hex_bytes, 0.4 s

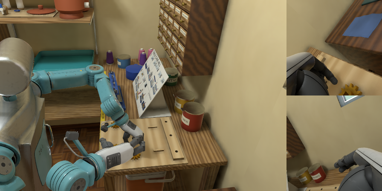R -55 469 480, -3 40 92, 100 -2 4, 96, tips 15 -12 123, 21 106 124, 4 106 125. L -23 714 687, 0 100 0, -97 0 23, 23, tips 15 -21 124, 15 -73 125, 6 -44 74. Base. Camera 1616, 1 54 84, 100 -3 0

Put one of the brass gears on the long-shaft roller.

8008008008008008000008008008008008008008008008007F87F18AF800800800C958067D1800800820800800800800800800800
